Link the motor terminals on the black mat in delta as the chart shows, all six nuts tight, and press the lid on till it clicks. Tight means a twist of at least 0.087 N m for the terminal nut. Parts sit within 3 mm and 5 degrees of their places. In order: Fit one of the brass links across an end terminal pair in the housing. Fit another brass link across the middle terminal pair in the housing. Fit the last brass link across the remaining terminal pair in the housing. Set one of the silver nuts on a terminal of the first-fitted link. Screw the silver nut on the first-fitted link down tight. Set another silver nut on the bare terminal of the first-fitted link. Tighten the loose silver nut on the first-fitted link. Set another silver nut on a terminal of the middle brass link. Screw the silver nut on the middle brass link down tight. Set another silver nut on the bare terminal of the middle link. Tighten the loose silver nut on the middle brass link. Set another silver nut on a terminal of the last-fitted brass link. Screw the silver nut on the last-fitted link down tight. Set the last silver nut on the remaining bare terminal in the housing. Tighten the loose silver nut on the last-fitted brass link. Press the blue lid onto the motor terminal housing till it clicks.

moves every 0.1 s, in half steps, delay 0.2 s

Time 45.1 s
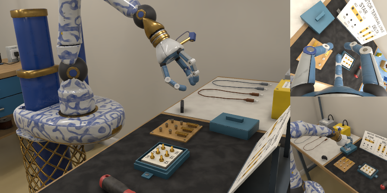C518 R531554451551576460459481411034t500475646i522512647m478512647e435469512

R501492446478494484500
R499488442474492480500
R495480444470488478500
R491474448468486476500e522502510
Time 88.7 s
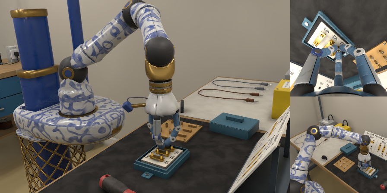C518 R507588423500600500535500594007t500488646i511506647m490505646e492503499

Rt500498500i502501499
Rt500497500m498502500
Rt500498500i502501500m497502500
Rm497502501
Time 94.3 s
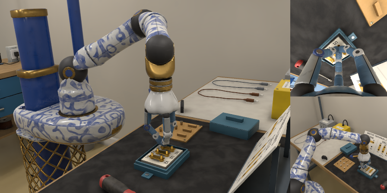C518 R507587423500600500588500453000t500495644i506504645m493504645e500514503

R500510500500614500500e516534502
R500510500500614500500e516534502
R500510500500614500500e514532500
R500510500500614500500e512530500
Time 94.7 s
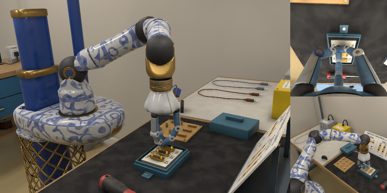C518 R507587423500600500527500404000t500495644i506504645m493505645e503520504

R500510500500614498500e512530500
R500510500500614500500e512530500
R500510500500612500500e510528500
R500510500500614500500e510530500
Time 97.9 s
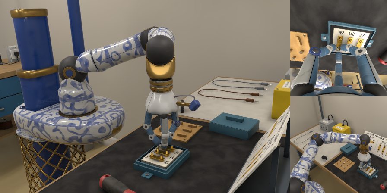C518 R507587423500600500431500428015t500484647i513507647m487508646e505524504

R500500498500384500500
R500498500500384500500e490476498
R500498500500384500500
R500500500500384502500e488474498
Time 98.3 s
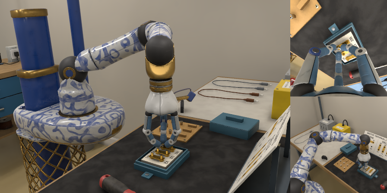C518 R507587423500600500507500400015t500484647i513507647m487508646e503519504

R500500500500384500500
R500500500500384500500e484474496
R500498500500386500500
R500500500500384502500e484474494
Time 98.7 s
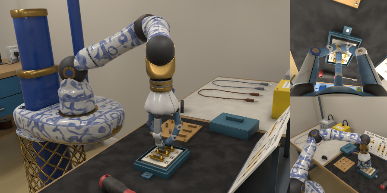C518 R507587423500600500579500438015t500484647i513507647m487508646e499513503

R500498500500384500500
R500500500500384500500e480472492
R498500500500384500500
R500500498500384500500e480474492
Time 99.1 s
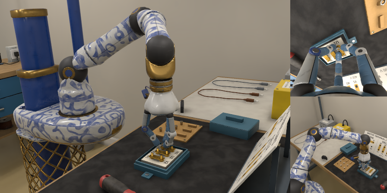C518 R507587423500600500599500517015t500484647i513507647m487508646e495507501

R500498500500386500500
R500500500498392500500e478476490
R500500500498430500500
hold
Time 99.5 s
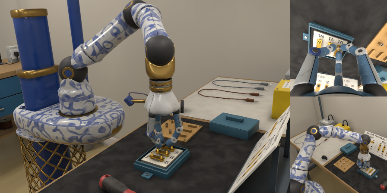C518 R507587423500600500554500584015t500484647i513507647m487508646e491501499

R500500500500496500500
hold
hold
R500498500500512500500t500504500i497499500m502499500
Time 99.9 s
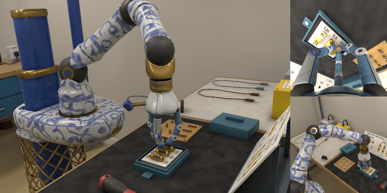C518 R507587423500600500535500594015t500484647i513507647m487508646e490500499

R500498500500522500500t500506500i495498500m504498500
R500500500t500506500i495497500
R500504500500508500500t500506500i495497500m504497500
R500506500500518500500t500501499i499499499m504497500
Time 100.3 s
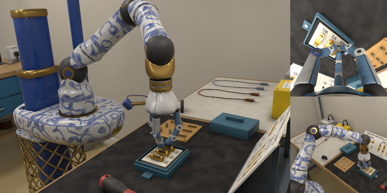C518 R507587423500600500544500590007t500489647i510506647m489506647e490501499

R500506500500536500500t500503498i498498498m501499499
R500506500500566500500t500506497i493496496m505497497e520522508
R500506500500594500500t500510496i489494494m509495494
R502506500500610500500t500510495i487493493m511493493e526532510
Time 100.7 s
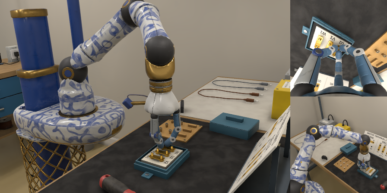C518 R507587422500600500566500575005t500490647i509505647m490506647e492503500

R500506500502614500500e526534508
R502508500502614500500t500505497i493496496m503497498
R500510500500614500500t500502499i494497497m505497498e522534508
R500510500500614500500t500503499i493496496m506497497e522536508
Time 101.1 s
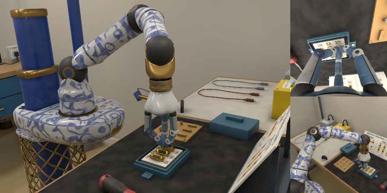C518 R507587423500600500600500506000t500495644i506503645m493504645e497508502

R500510500500614500500t500504498i491495495m507496496e522538506
R500510500500614500500t500505498i490494495m508495496e520536504
R500510500500614500500e516532504
R500510500500614500500e516532502
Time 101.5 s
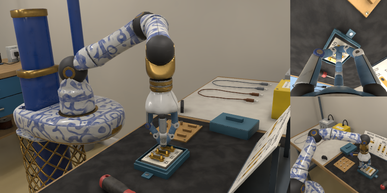C518 R507587423500600500573500432000t500495645i506504645m493505645e501515503

R500510500500612500500m508495495e516532502
R500510500500614500500e514532502
R498510500500614498500e512530502
R500510500500614498500e512530500
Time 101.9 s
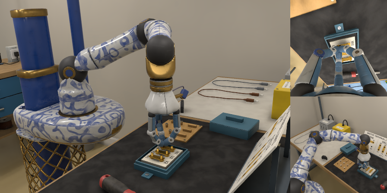C518 R507587423500600500501500400000t500495645i506504646m494505645e503521504

R500512500500614500500i490494494e512530500
R500512500502614500500e510530500
R500512502502614500500e508526500
R500512500500614500500e510530500
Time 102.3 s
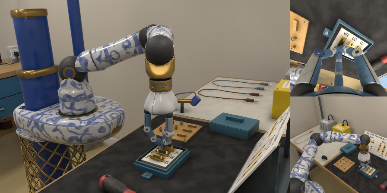C518 R507587422500600500428500430000t500495645i507504646m494505645e505526504

R500512502500614500500e510530500
R500512502500614500500e508526500
R500512500502614500500e506524498
R500512500502614500500e506524498
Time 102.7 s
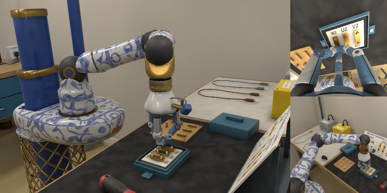C518 R507587422501600499400501504000t500495645i507504646m494505645e507530504

R500512500502614500500e506526498
R500512502502614502500e504520498
R500512502502606502500e504520498
R500512500500568500500t500506497
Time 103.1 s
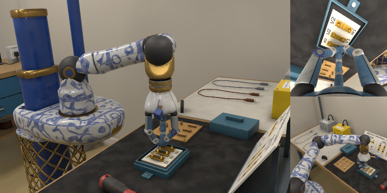C518 R507587422500600500434500575000t500495645i507504646m494505645e508534503

R500512500500528500500
hold
hold
R500508500
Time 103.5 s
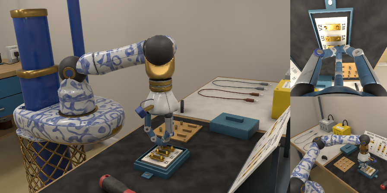C518 R507587422500600499461501592000t500495645i506504646m493505645e508535503

R500504500502498500500t500502498i494497496m504497497
R500502500502488500500t500495501i501501499m498500500
R500502500500472500500t500491502i506503501m494503502
R500502500500438500500t500491502i507504502m494503502e500498502
R500500500500406500500t500492501
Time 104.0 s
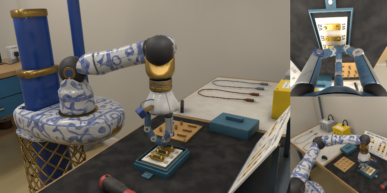C518 R507587423500600500455500589001t500492645i507504645m492505645e508534503

R500500500500390500500t500497500e496484502
R500498500500386500500
R500500500500386502500t500501500e496484502
R500498500500386500500
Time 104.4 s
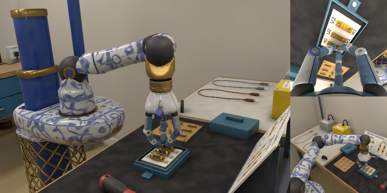C518 R507587423500600500410500543015t500484646i513508647m487507647e507531504

R500500500500388500500e496484504
R500500500500386500500
R500500500500386500500e494480502
R500500500500386500500
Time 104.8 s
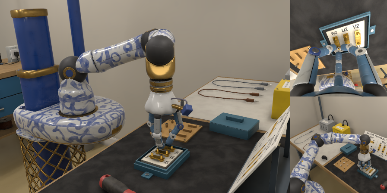C518 R507587423500600500407500464014t500485646i513508647m487508647e506527504

R498500500500388500500e492478502
R500500500500388500500
R500498500500386500500e490478500
R500498500500386500500
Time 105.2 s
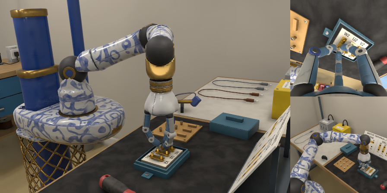C518 R507587423500600500463500407014t500485646i513508647m487508647e504522504

R500500500500386500500e490478498
R500500500500388500500
R500500500500388502500
R498498500500386502500e484472496
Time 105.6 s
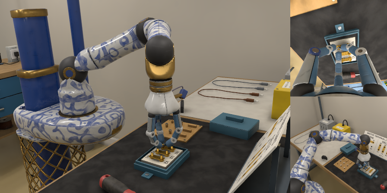C518 R507587423500600500542500409014t500485646i513508647m487508647e501517504

R500498500500386500500
R500500500500388500500e484474494
R500500500500386500500
R500500500500388500500e482474492
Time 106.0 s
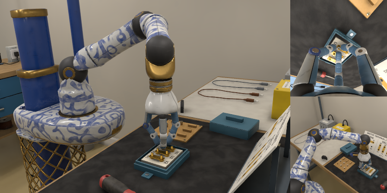C518 R507587423500600500595500469014t500485646i513508647m487508647e498510502

R500498500500388500500
R500500500500388502500e480474492
R500500500500386500500
R500500500500394500500e480476490
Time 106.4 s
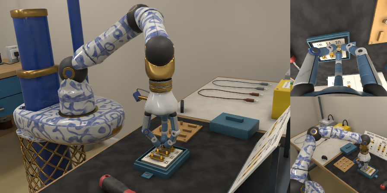C518 R507587423500600500588500548014t500485646i513508647m487508647e493504500

R498500500498432500500
R500500500
R500500500500496500500
hold
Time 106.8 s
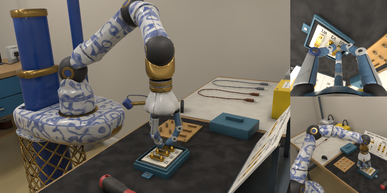C518 R507587423500600500545500589014t500485646i513508647m487508647e491501499

Rt500502500i497498500m503498500
Rt500505500i495497500m505497500
R500498498500502500500
R500500498t500505500i494497499m505497499
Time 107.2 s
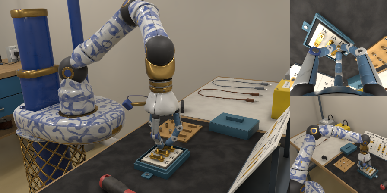C518 R507587423500600500545500590012t500486646i512507647m488507647e491501499

R500502500500504500500t500505500i499499499m501500499
R500506500500516500500t500503500
R500508500500534500500t500502498i494496497m506497497
R500506500500566500500t500504497i490494495m509494495e518522508
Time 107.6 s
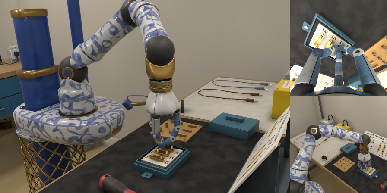C518 R507587422500600500547500588005t500491647i510506647m491506647e491501499

R500506502500596500500t500505497i489495495
R502506500500610500500t500505497m509494495e526532512
R500506500500614500500t500505498i491497496m507495497
R500506500500614500500e524534508
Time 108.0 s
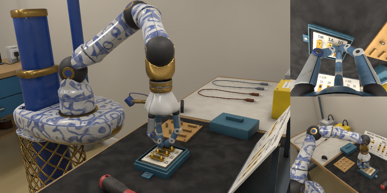C518 R507588423500600500585500553003t500491646i509505647m492505646e495506501

R500506500502614500500
R500508500502614500500e522536506
R500508500500614498500e520534506
R500508500500614500500e518534506
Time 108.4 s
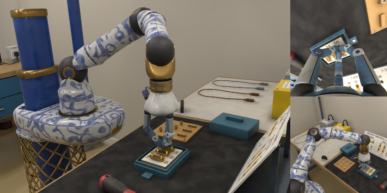C518 R507587423500600500599500485003t500491646i509505647m492504646e498510502

R500508500500612500500e516532504
R500508500500612500500e516532504
R500508500500614500500e516532502
R500510502502614500500i494497497m506497497e514532502
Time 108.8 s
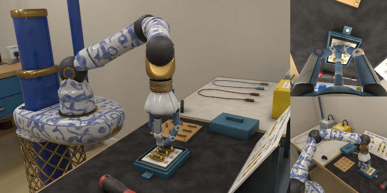C518 R507587422500600499549500413000t500493645i507504646m494503646e502518504

R500510502500614500500t500502499i493496496m507496496e512528502
R500510502500616498500t500503498i492495495m508496495e512530502
R500510502500614500500t500504497i491495494m509495494e512530500
R502510502502614500500e510528500
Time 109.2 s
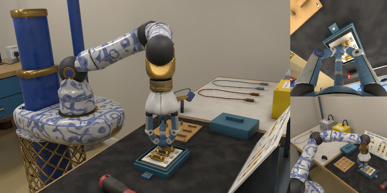C518 R507587422500600499470499405000t500494645i506503645m494503646e504523504

R502510502502614500500e508526500
R502510502500614500500e508526500
R502510502500612500500t500504498e508526500
R502510502500614498500e508524500
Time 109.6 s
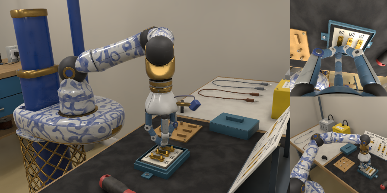C518 R507587422500600500410500456000t500494644i506503645m494503645e506528504

R502510500500614498500i491494495e506522500
R502510500500614500500e506524498
R504510500500614500500e506524498
R504510500500614500500e506524498
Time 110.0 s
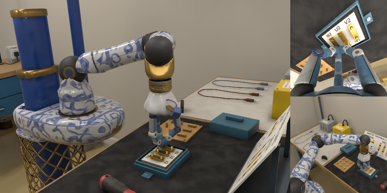C518 R507587423500600500406500535000t500494644i505503645m494503645e507532504

R502510500500606500500e504518498
R502510498502570500500e502514498
hold
R502510498500506500500
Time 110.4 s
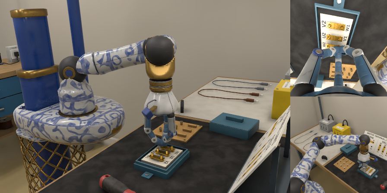C518 R507587423500600500456500590000t500494644i505503645m494503645e508535503

hold
hold
R502506498t500501500i495496497m505498497
R502504498500498500500t500495502i502501500m498502500
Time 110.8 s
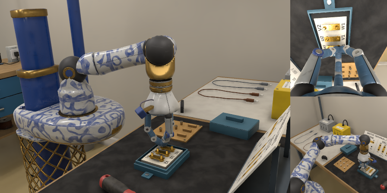C518 R507587423500600500461500592000t500494644i505504645m494503645e508535503

R502502498500488500500t500491502i507504501m493504501
R502500500500472500500t500490503i509504502m492505502
R500500500500438500500t500491502i509504502m494504502e498490502
R500498500500408500500t500497501i505502501
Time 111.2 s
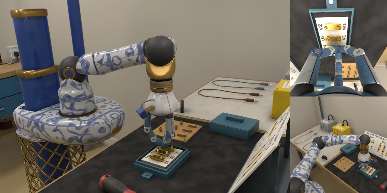C518 R507587422500600500453500588009t500487646i510507646m489506646e508534503

R500500500500392500500t500500499i501500500e498488502
R500500500500386500500t500501500
R500500500500386500500t500501500e496484502
R500498500500386500500i499500500
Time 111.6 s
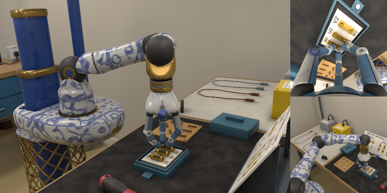C518 R507587422500600500406500535016t500484646i514508647m487508647e507531504

R498500500500388500500i499500500e494480502
R500500500500388500500
R500500500500388500500e494482500
R500498500500388500500
